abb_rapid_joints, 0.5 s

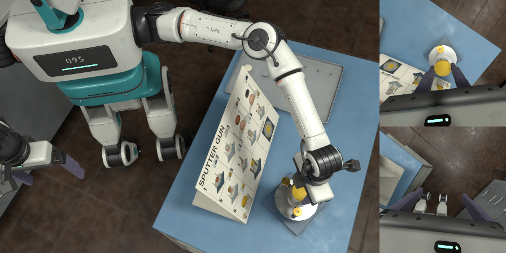R joints 117 24 -93 92 -65 97 -111, 433 -79 357, 0 0 -100, 0 -100 0, 128. L joints -63 126 30 55 -55 70 85, 501 573 163, 0 1 -100, 99 14 0, 52. Torso joints 337. Base. Camera 726 337 1127, -44 -6 -89, 9 99 -12
T_ROB_R: MoveAbsJ [116.6,24.2,-92.8,92.4,-65.3,97.0,-110.9], vmax, fine, tool0;
T_ROB_R: g_MoveTo 128.0;
T_ROB_L: MoveAbsJ [-63.4,125.5,30.5,55.2,-54.8,70.5,84.6], vmax, fine, tool0;
T_ROB_L: g_MoveTo 52.0;
Set_torso [337.1];
Set_base [0.0,0.0,0.0];

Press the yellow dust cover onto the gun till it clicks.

T_ROB_R: MoveAbsJ [116.7,24.1,-92.7,92.2,-65.2,97.2,-110.9], vmax, fine, tool0;
T_ROB_L: MoveAbsJ [-64.9,127.0,26.8,54.3,-50.6,67.4,82.9], vmax, fine, tool0;
T_ROB_L: g_MoveTo 42.1;
Set_torso [336.0];
